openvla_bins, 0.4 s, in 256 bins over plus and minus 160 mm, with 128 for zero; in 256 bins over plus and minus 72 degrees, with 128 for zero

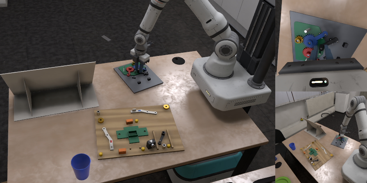R 6 -133 1682, -7 74 67, 74 49 -46, 23. Base. Camera 1076, 6 -74 -67

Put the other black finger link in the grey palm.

132 122 110 128 129 128 69 128 128 128
